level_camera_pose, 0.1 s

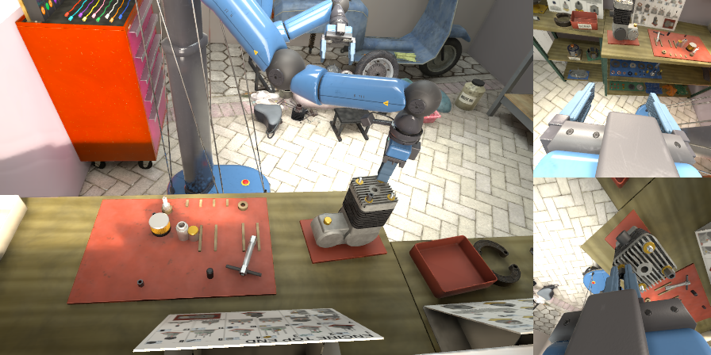R 348 563 569, 0 100 -1, -37 -1 -93, 12. L 301 526 1114, -3 54 -84, -100 0 4, 94. Base. Camera 803, 6 72 69, 100 -8 0
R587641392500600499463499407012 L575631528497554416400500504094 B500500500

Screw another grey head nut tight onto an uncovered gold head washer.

R587641392500600499425499434000
